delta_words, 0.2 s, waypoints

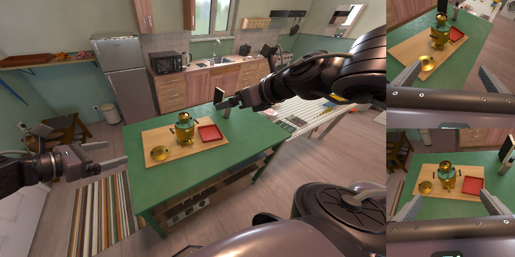R 132 219 376, -41 63 66, 85 1 53, 110. L -254 329 253, 55 50 68, 81 -10 -58, 110. Base. Camera 682, 0 67 74, 100 0 0

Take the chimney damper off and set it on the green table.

R near 1 L right 0
